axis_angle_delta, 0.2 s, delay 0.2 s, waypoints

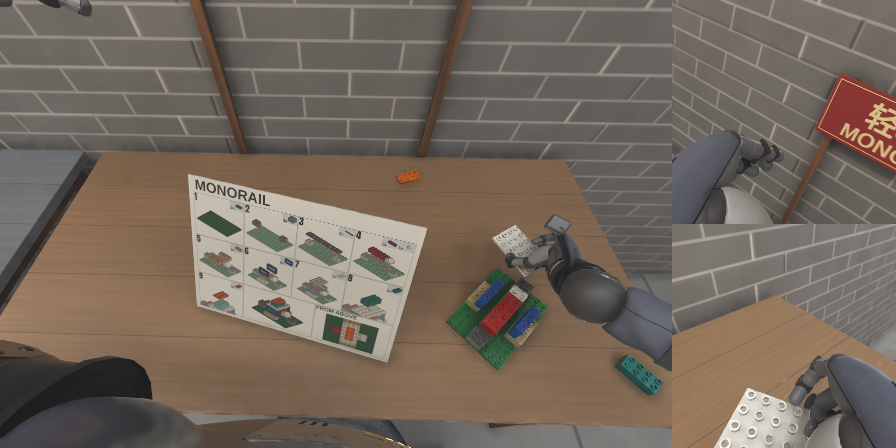R 526 -282 112, 43 40 -81, 69 -73 0, 36, tips 16 12 113, 15 80 111, 6 45 63, -10 43 56, -22 42 51. L 420 369 560, 73 -39 -56, -52 -85 -8, 96, tips 15 12 123, 21 -106 124, 4 -106 125, -13 -107 122, -28 -104 102. Base. Head 13 55. Camera 120 16 680, 55 12 -82, 22 -98 0

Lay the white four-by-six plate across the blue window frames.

right position: -8.6 0.8 0.4; rotation: -0.27 0.33 0.91 9.5; gripper: 2.1; thumb: 0.0 0.7 -0.1; index: 0.2 -0.7 -0.2; middle: 0.0 -0.1 0.1; ring: 0.0 0.0 0.0; little: 0.1 -0.1 0.1
left position: 0.0 0.0 0.0; thumb: 0.0 0.0 0.0
base: 0.0 0.0 0.0
